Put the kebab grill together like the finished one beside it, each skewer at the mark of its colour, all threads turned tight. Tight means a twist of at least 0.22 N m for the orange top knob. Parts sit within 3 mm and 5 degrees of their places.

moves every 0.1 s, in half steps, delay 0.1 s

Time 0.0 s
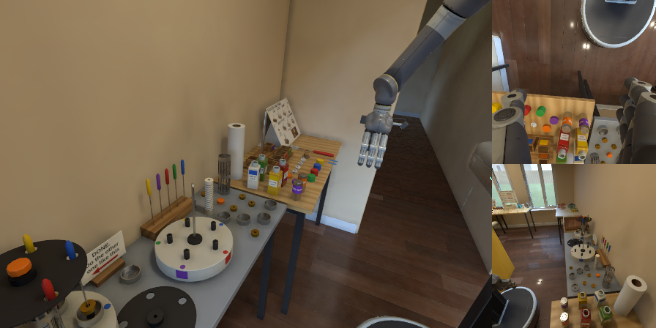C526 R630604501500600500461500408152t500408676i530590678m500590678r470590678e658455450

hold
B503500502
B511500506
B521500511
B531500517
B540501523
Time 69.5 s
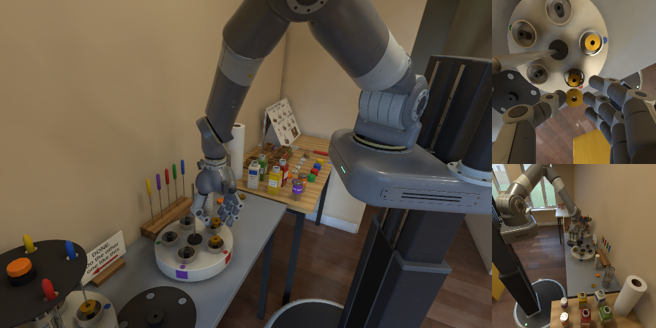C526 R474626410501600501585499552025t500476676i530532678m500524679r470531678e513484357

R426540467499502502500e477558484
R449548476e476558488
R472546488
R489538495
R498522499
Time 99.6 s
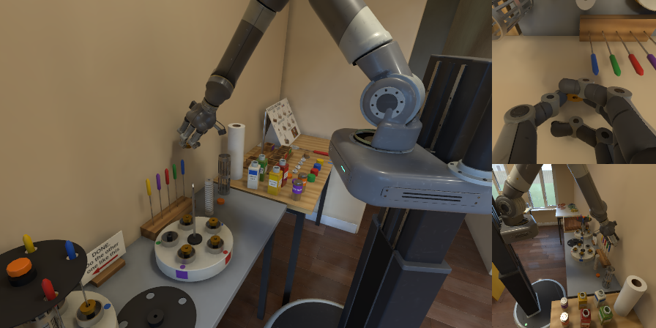C526 R447595490455585527448500415026t500477677i530488658m500525679r470478641e528457440

R495480448500518500500m500488498
R497482446500520500500m500486497
R497488449501520498500m500485495
R495492448501518498500
R495494448501518498500
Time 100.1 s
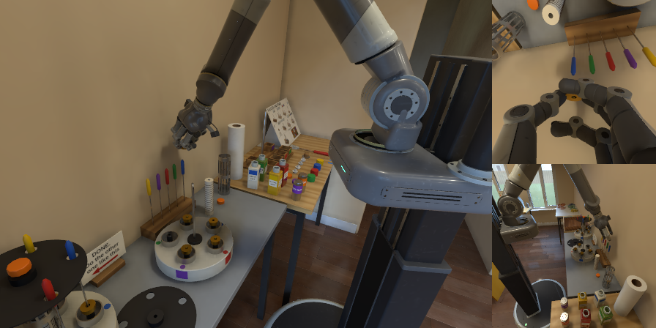C526 R446591475461585535434500425024t500474677i530488658m500522679r470478641e523455416

R497494446503520500500
R497496439503524500500e490512407
R495498428501526498500e494514412
R494500425501526498500e496516416
R494506412500532500500e495522413
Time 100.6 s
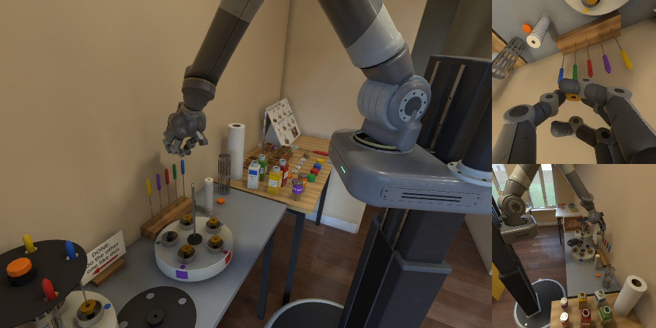C526 R445590458470585543419500442024t500474678i530488658m500522678r470478641e521457392

R490512393501540498500e494532405
R490518380503544500500e492542404
R490524375503544500500e490550410
R494532395501538498500e486554426
R495542418500530497500
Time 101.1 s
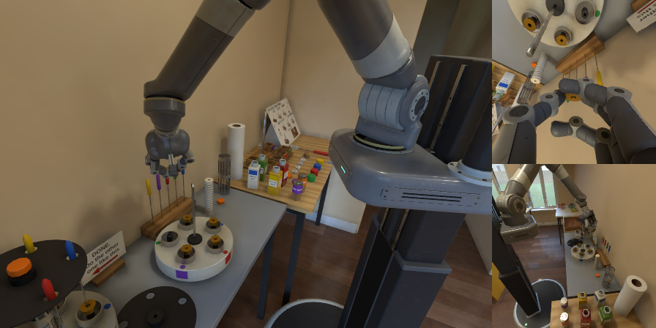C526 R443596427488585552403501477024t500474678i530488658m500522678r470479641e519469368

R495556445500520497500
R498570469500512500500
R500588486
R501606496
R500612500
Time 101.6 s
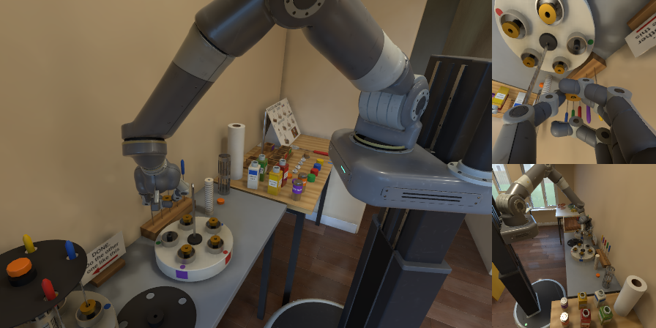C526 R443618418495584553401502489024t500474678i530488658m500522678r470479641e510487360

R500608500
R502588501
R502562501
R500532500
R500510500
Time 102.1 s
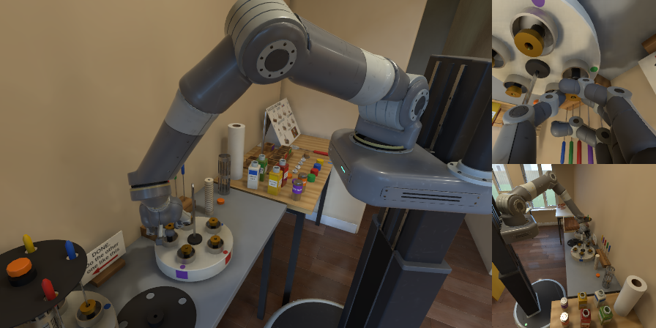C526 R443639418495585553401502488024t500474678i530488658m500522678r470479641e503503359

hold
hold
R500502500
R498510499
R498520496
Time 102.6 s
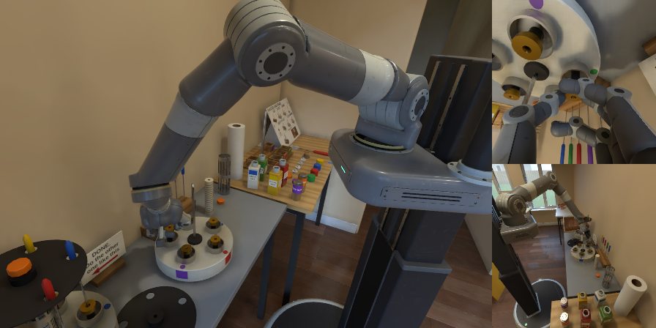C526 R443640418495585553401501488024t500474678i530488658m500522678r470479641e503504359

R498522496
R500518500
R502510501
hold
R500500500
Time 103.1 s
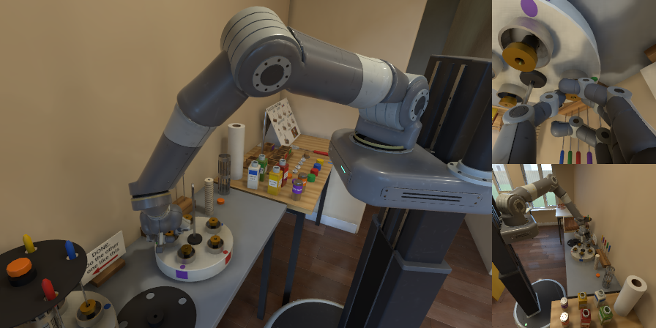C526 R442644417495585553401501488024t500474678i530488658m500522678r470479641e502507359

hold
Rt500487500m500510500
Rt500484499m500509499
Rt500486498
Rt500491499m500509500
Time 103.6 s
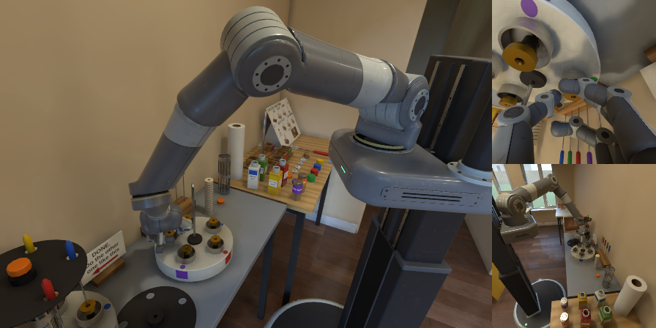C526 R442644418495585553401501488044t500462677i530488658m500529678r470479641e502507359

Rt500500499m500504500
Rt500504500
Rt500505500
Rt500504500
Rt500503500
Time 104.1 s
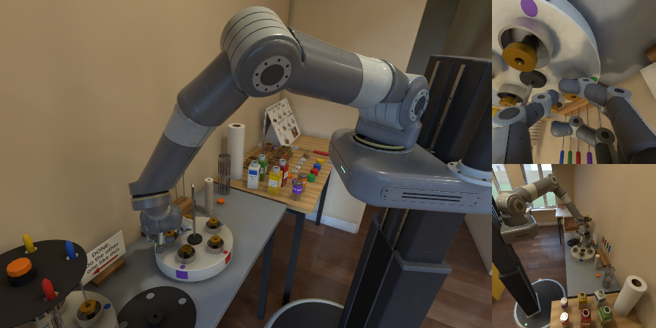C526 R442644418495585553401501488046t500464676i530488658m500533678r470479641e502507359

hold
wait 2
R500478500i500529516m500499501r500527526
R500452500t500498500i500539519m500501501r500555537
R502424501m500501500r500551531
R500402503i500526507
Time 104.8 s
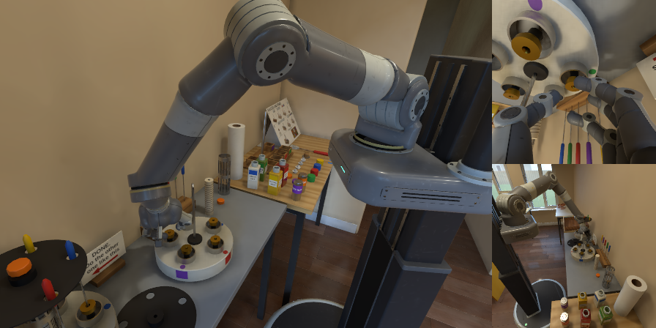C526 R442634418494585553401501488046t500464676i530520675m500534678r470521675e505499359

R499386502r500514503
R500380503r500505501
R503384507498502499500
R505392513497502498500
R509418526492502497500i500501500
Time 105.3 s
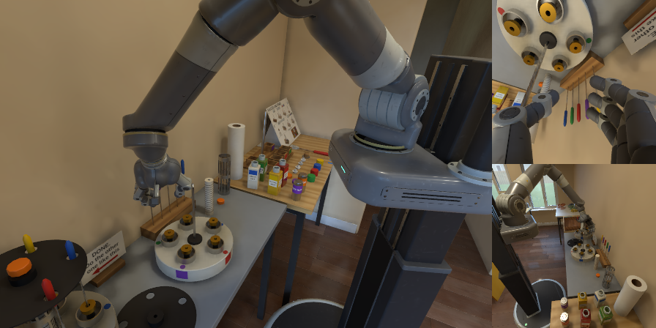C526 R443602419494586551401500488048t500463676i530534678m500534678r470534678e516474365

R513446536490502497500
R518478550485500497500
R525504562481500496500e495472570
R531526581475502497500e484484574
R538542595470500498500e476494589
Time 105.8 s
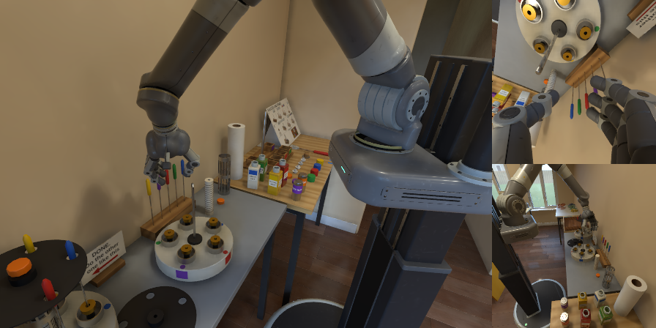C526 R449598434497593536401501488048t500463676i530534678m500534678r470534678e516464382

R542548603468500497500e472504605
R542550606466500496500e471512614
R545552606465500497500e468524614
R544550605470502498500e470534608
R541548601478502499500e480536604
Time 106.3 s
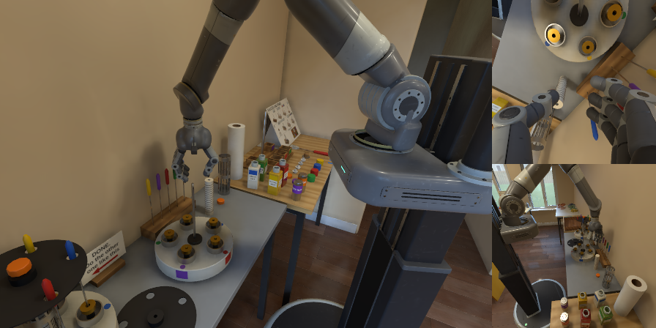C526 R461612462500600507401501488048t500463676i530534678m500534678r470534678e507470411

R537542590484500501500e490532596
R530530568492500501500e496522571
R519518543497500500500
R511510520
hold
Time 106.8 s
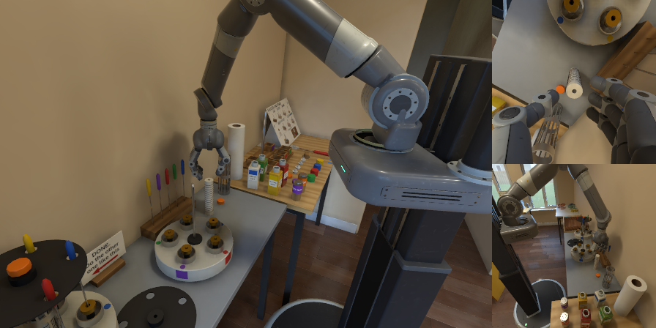C526 R468620478500600499401500488048t500463676i530534678m500534678r470534678e506475428

hold
hold
R496514499
R494530498
R497540498
R498542499
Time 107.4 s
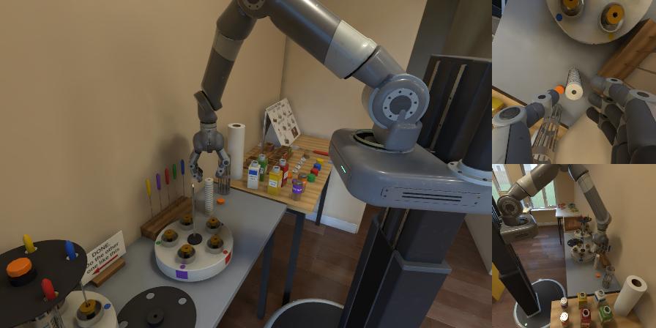C526 R467624478501600500401500488048t500463676i530534678m500534678r470534678e504479429

R500534500500500503500
R500520500
R500510500
hold
hold
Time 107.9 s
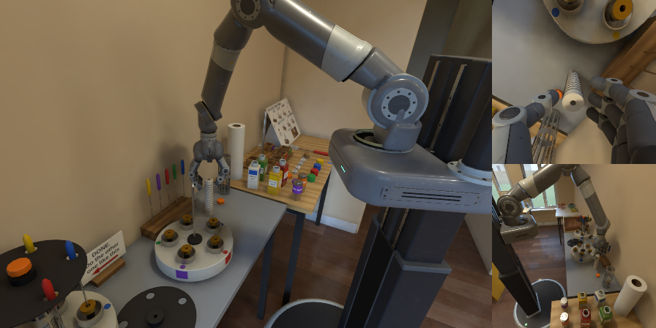C526 R467631478500600500401499488048t500463676i530534678m500534678r470534678e502482431

hold
Rt500511499m500490500
Rt500512499
Rt500511500m500490500
Rt500506500
Rt500505500m500496500
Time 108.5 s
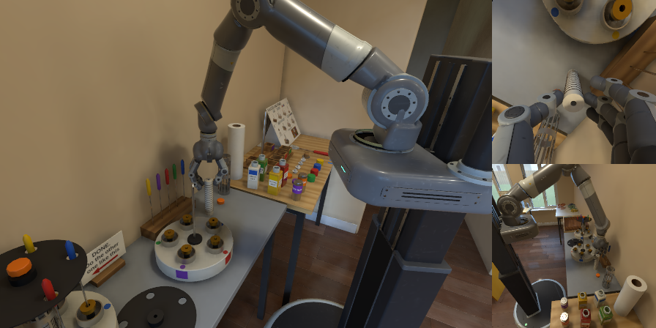C526 R467631478499600500401499488029t500473676i530534678m500525678r470534678e502482431

Rt500507499m500494499
Rt500508499m500491499
Rt500508498m500489498
Rt500508498m500487497
Rt500508497m500485496
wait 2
R501486496
R500468493
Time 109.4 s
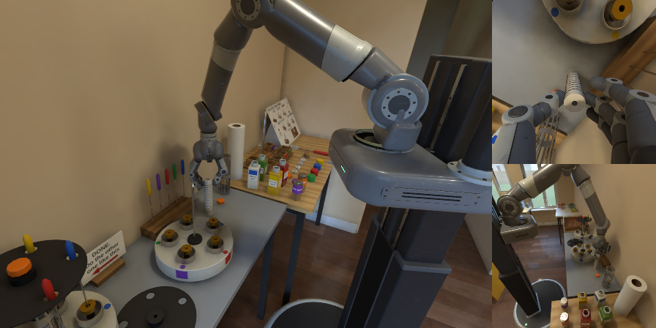C526 R467631478499600500401499488026t500475676i530534678m500525679r470534678e503481431

R499444487
R501424478
R498408469
R497400459e538438443
R496398450e543440440
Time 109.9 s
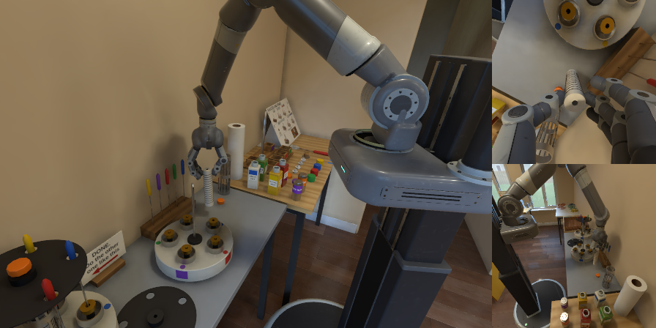C526 R466611472499600500401499488026t500475676i530534678m500525680r470534678e511466420

R495398445500500500500e549442444
R496398443e554444448
R496398443498500499500
R495398442498500499500
R495400442
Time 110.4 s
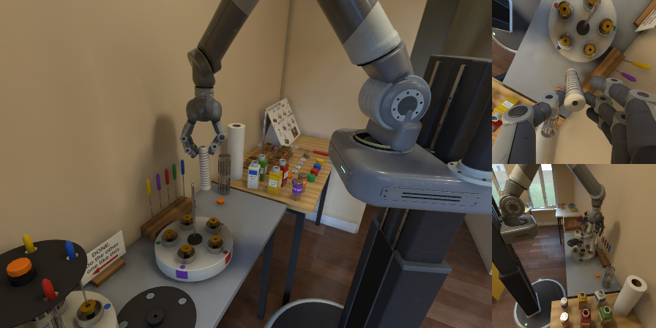C526 R465583457498600500401498488026t500475676i530534678m500525680r470534678e528450407

R495402438
R496410436500500500500
R495430435
R493452434498500499500
R491476433
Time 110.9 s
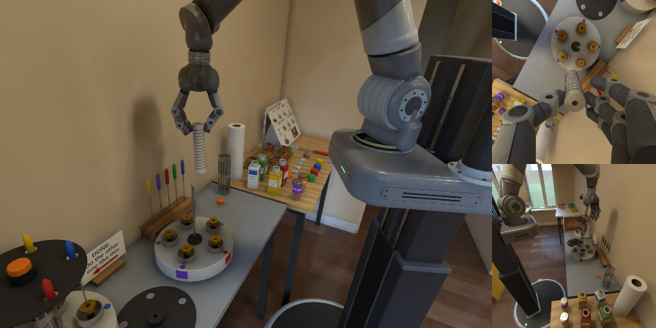C526 R464560439497600500401497488026t500475676i530534678m500525680r470534678e544442400

R494494437
R497498446
R497496459
R498498472
R498502482
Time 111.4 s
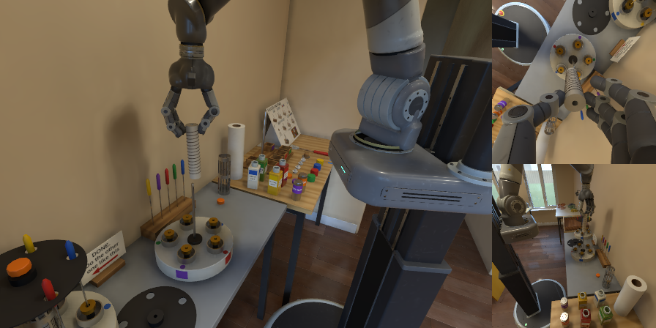C526 R463559424497600499401497488026t500475676i530534678m500525680r470534678e546441397

R499502492
hold
hold
R500498500499500502500
R500500500
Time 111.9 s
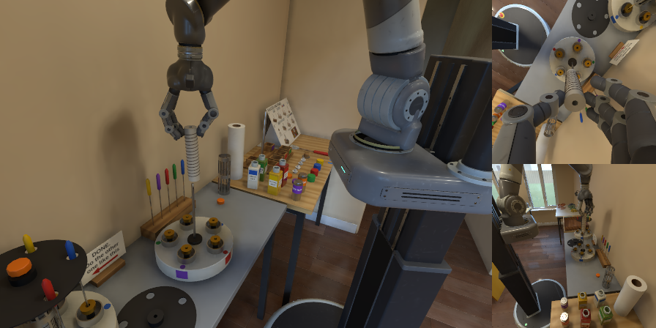C526 R462559423497600499401497488026t500475676i530534678m500525680r470534678e546441397

R500502500500500503500
R500502500500500503500
R501502498500500503500
R503502500
R500504500499500502500
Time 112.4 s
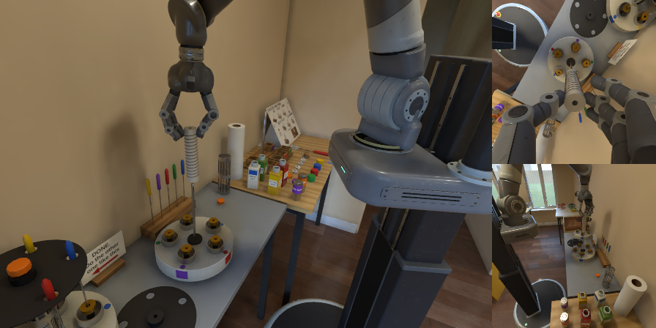C526 R462560422495600499401495488026t500475676i530534678m500525680r470534678e547440397

R500504500498500503500
Re500500493
hold
hold
hold
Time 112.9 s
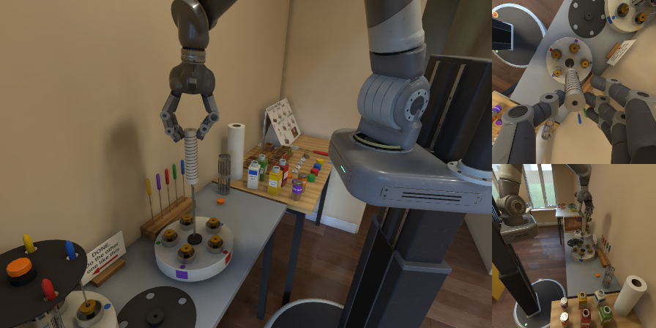C526 R462561422493600498401493488026t500475676i530534678m500525680r470534678e547440396

hold
hold
R500510500
R500524503
R500536503
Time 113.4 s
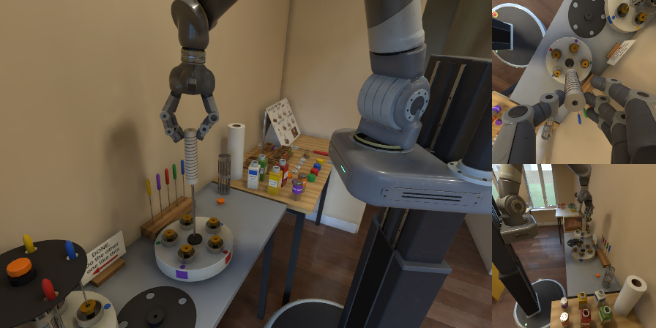C526 R462563422493600498401493488026t500475676i530534678m500525680r470534678e545441396

R502548501
R501562498
R500572500
R500578500
R502578501
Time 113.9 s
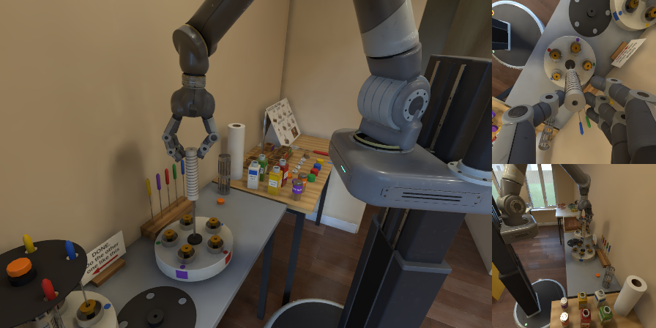C526 R462580423494600498401494488026t500475676i530534678m500525680r470534678e534447395

R502578501502500501500
R502578501
R502580501
R500578503
R500568503
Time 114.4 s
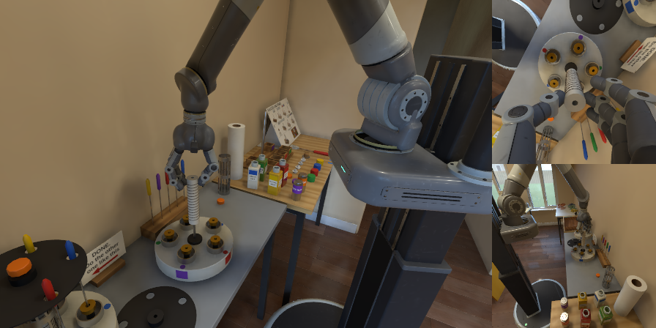C526 R462603422494600499401494488026t500475676i530534678m500525680r470534678e520457396

R500558503
R500540503
R502522504
R500508503
hold
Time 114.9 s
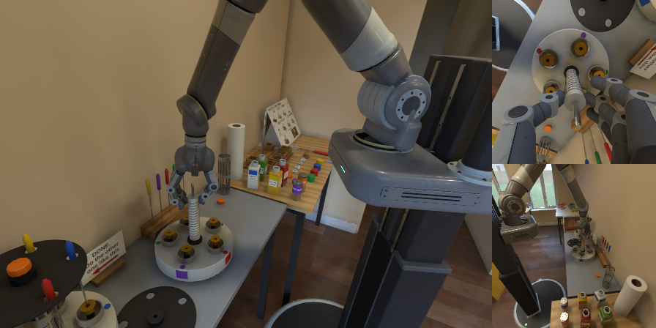C526 R463615422494600499401494488026t500475676i530534678m500525680r470534678e514463398

hold
R500500503t500500499m500498499
Rt500500499m500499500
Rt500499500i500501500m500501500r500501500
Rt500499500i500503500m500501500r500503500
Rt500497500i500504500m500503500r500504500
Rt500496500i500505500m500504499r500505500
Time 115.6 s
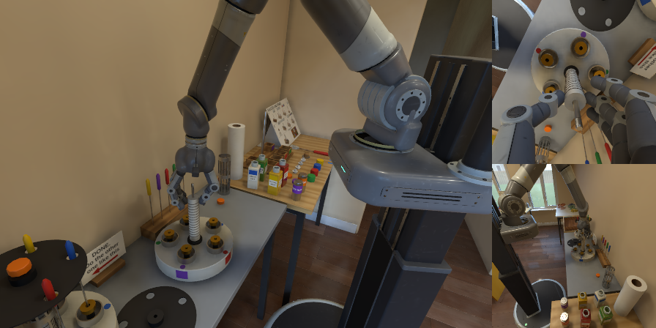C526 R463615423494600499401493488030t500473676i530536678m500527680r470536678e514462399

Rt500490500i500505500m500510499r500505500
Ri500502500m500507499r500502500
Ri500498500r500498500
R500494503t500492500i500503500m500506499r500503500e505498493
R501480506t500488500i500508500m500511499r500508500e513490492
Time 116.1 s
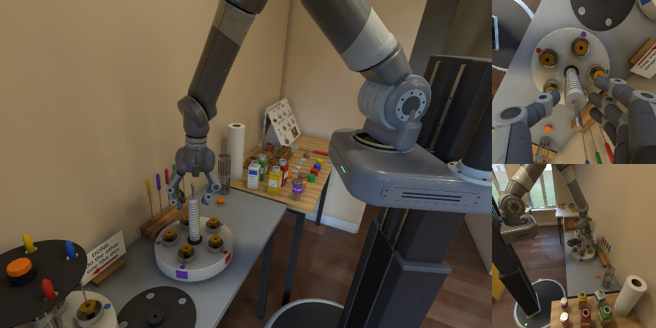C526 R463615423494600499401493488048t500464676i530539678m500535679r470539678e514462398

R502466514i500506500r500507500e519482501
R506458536r500504500e521478512
R510464561
R515474586500500497500
R518486606
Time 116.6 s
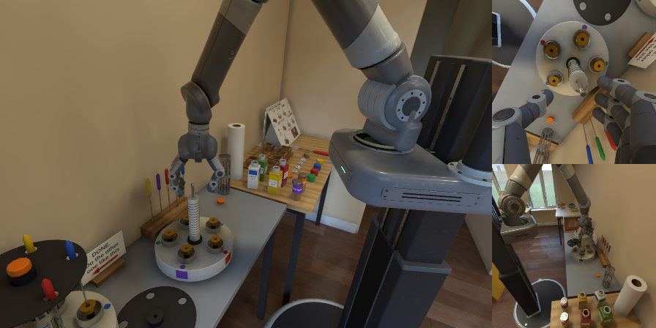C526 R464606433493600499401493488069t500453676i530545678m500546678r470545678e519458404

R518498613500500497500
R519504614
R521506613502500497500
R521506613e486524554
R519508614501500498500
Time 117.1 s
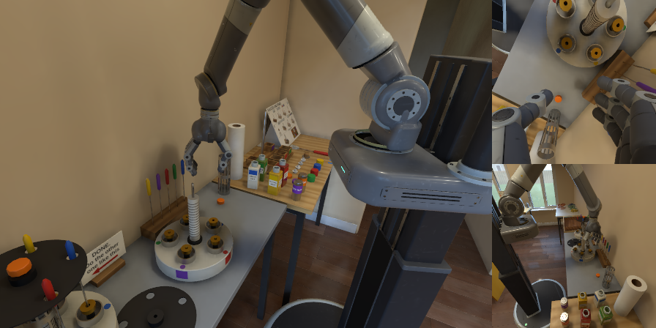C526 R470606465496600499401496488070t500453676i530545678m500546678r470545678e516462421

R519508614501500498500
R519508614501500498500
R521508613501500498500
R519508612501502498500
R518510609501502498500e493540559
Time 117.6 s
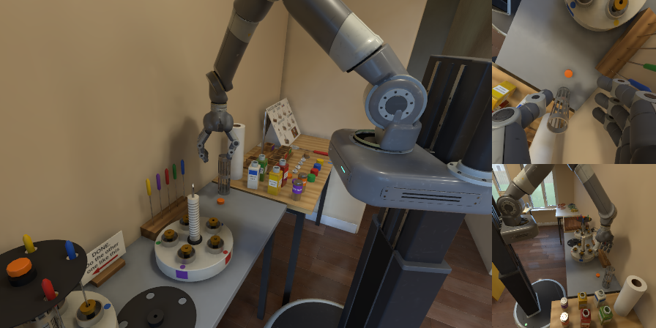C526 R475608497499600499401498488070t500453676i530545678m500546678r470545678e515471440

R517512603501500498500
R513514585
R512514560503500500500
R507510532
R502504511
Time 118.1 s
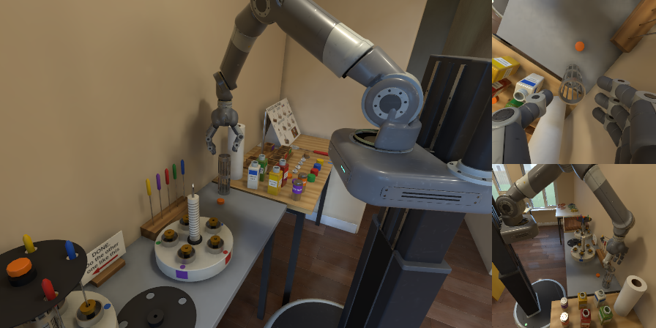C526 R479612520500600500401500488070t500453676i530545678m500546678r470545678e514480452

hold
hold
R500512497
R500528497
R500536497
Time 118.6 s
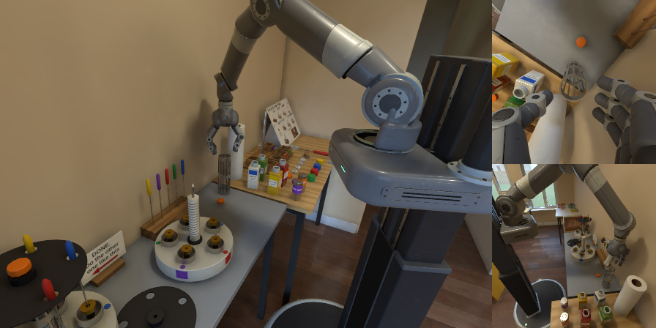C526 R479614520500600500401500488070t500453676i530545678m500546678r470545678e513482453

R498536499
R500530500
R500520500
hold
hold
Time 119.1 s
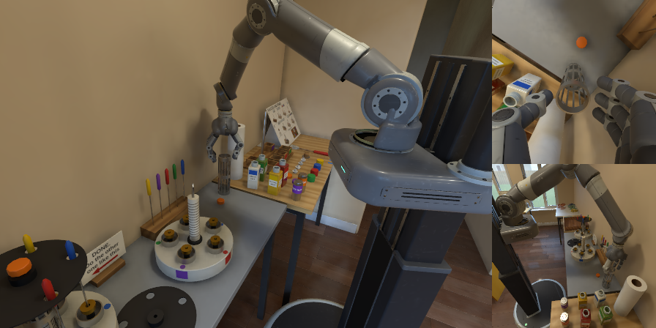C526 R479622520500600500401500488070t500453676i530545678m500546678r470545678e512486455

hold
R501500498
Rt500509500m500491500
R500500500
Rm500492500
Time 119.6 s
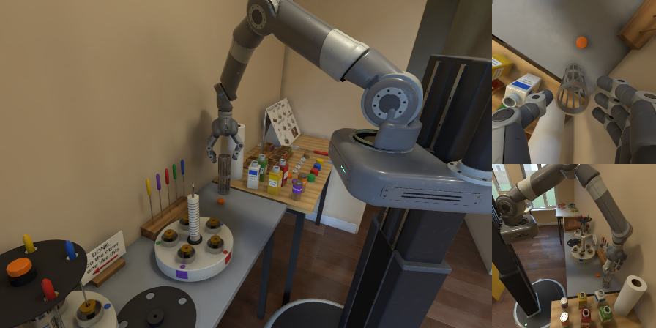C526 R479622520500600500401500488063t500456676i530545678m500542678r470545678e512486455

hold
Rt500503499m500498500
Rt500504499m500496500
Rt500506499m500494500
Rm500493500
Rt500506499m500491499
Rm500490499
Rm500489498
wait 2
R501484496
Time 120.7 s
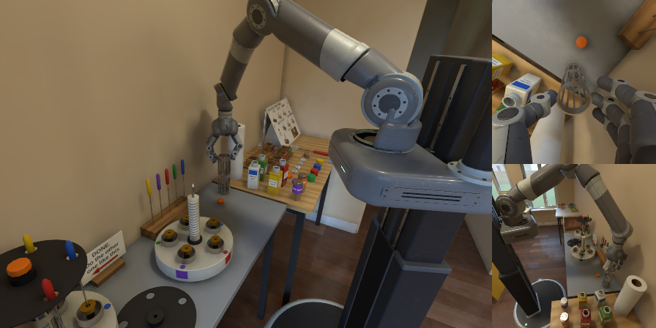C526 R479622520500600500401500488053t500461676i530545678m500537679r470545678e512485455

R500464490
R497438480
R493420468
R491410454e515440444
R492410443e517438438
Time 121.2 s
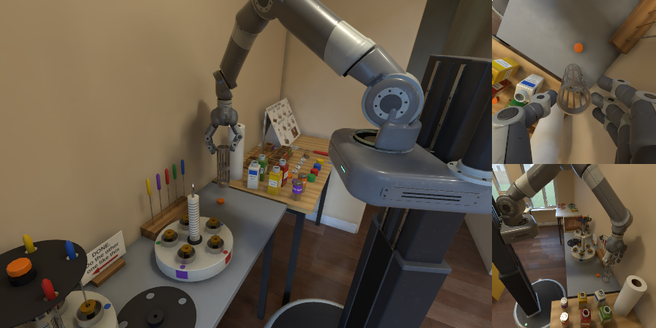C526 R478604513499600501401499488053t500461676i530545678m500537679r470545678e516473446

R488414427498500499500e523438433
R486416416e528438429
R486420409e532442427
R482420404e537446428
R483422402498500499500e541450431
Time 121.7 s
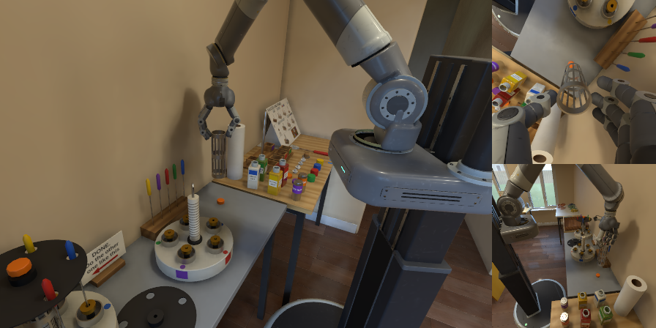C526 R474581490499600501401499488053t500461676i530545678m500537679r470545678e525455426

R482422401
R483422400
R483422400
R483422400
R483428397
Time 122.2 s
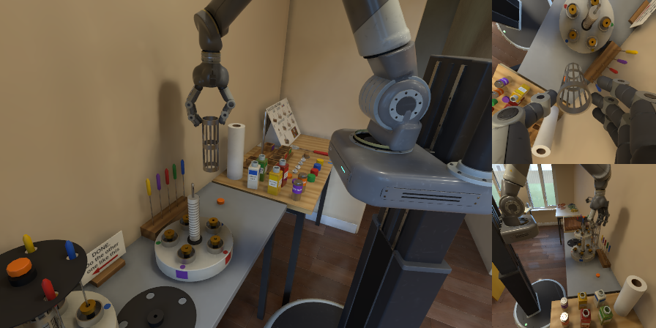C526 R469560462499600500401499488053t500461676i530545678m500537679r470545678e540443410

R481438396500500500500
R479450394
R481472398
R484492408
R487498422
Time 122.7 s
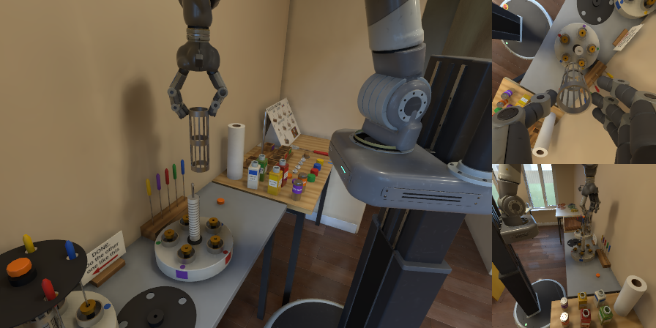C526 R465550434498600501401498488053t500461676i530545678m500537679r470545678e550439403

R489496436
R492498453
R493508468
R496530482
R499556494
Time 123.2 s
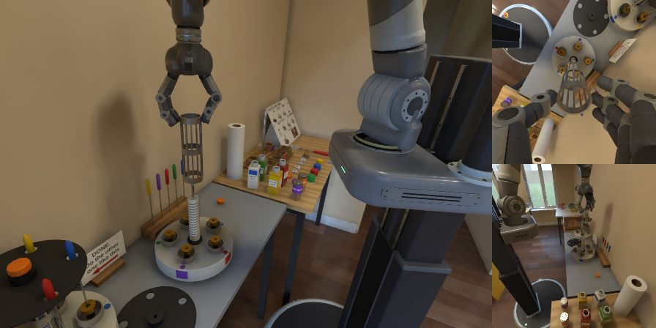C526 R462552422499600501401499488053t500461676i530545678m500537679r470545678e549439400

R500588503e456518486
R499610502e441528483
R500622500
R500622500
R502616501
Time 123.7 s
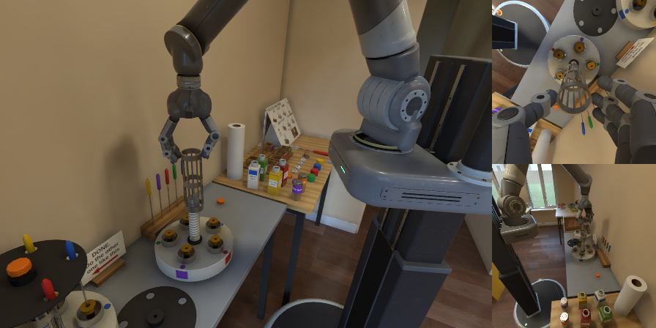C526 R462583422499600501401500488053t500461676i530545678m500537679r470546678e532448397

R502606501
R502580501
R502552501
R500524500
R500504500499500502500
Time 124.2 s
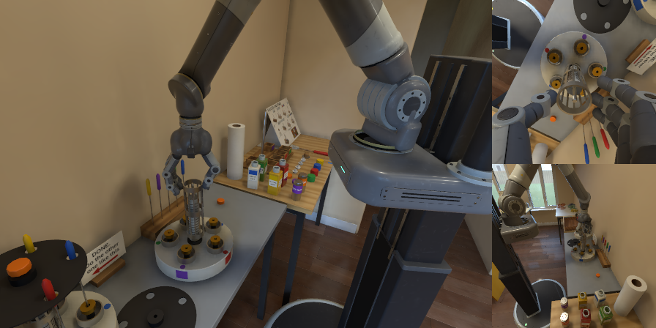C526 R462602422499600501401499488053t500461676i530545678m500537679r470546678e521456398

R500498500
hold
R500500500
R499508502
R497516500
